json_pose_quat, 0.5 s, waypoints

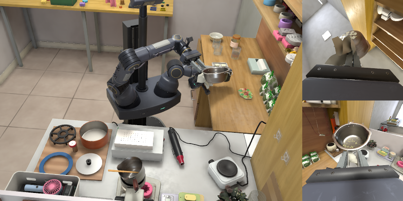R 399 151 383, 94 20 -26, 24 -97 11, 33. L 427 184 356, 67 -14 73, -17 92 34, 2. Base. Camera 1347 -624 1165, -68 35 -65, 43 90 3
{"right": {"position": [0.399, 0.151, 0.383], "rotation": [0.031, -0.785, -0.126, -0.606], "gripper": 0.033}, "left": {"position": [0.427, 0.184, 0.356], "rotation": [0.917, 0.131, 0.347, 0.145], "gripper": 0.002}, "base": [0.000, 0.000, 0.000]}

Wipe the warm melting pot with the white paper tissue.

{"right": {"position": [0.402, 0.163, 0.384], "rotation": [0.047, -0.788, -0.070, -0.610], "gripper": 0.020}, "left": {"position": [0.433, 0.178, 0.360], "rotation": [0.916, 0.083, 0.359, 0.157], "gripper": 0.005}}
